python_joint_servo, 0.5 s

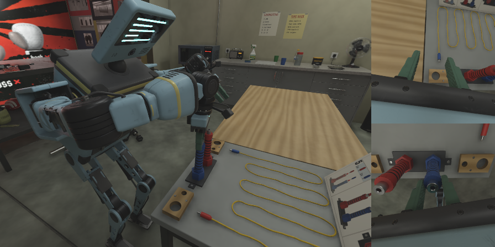R joints 132 17 -88 86 -79 96 57, 528 -48 158, 0 0 -100, 22 -98 0, 32. L joints 126 65 -73 135 63 -81 -118, 515 250 235, 76 -9 -65, -14 -99 -2, 50. Torso joints 352. Base. Camera 721 -535 497, -41 80 -45, 89 46 1
right.servo_j([2.311, 0.302, -1.541, 1.499, -1.384, 1.677, 0.987])
right.gripper.move(0.032)
left.servo_j([2.205, 1.136, -1.275, 2.348, 1.098, -1.409, -2.065])
left.gripper.move(0.050)
torso.move(0.352)
base.move(0.000, 0.000, 0.000)

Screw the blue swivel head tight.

right.servo_j([2.342, 0.304, -1.590, 1.497, -1.346, 1.636, 2.090])
right.gripper.move(0.027)
left.servo_j([2.205, 1.135, -1.275, 2.347, 1.098, -1.409, -2.066])
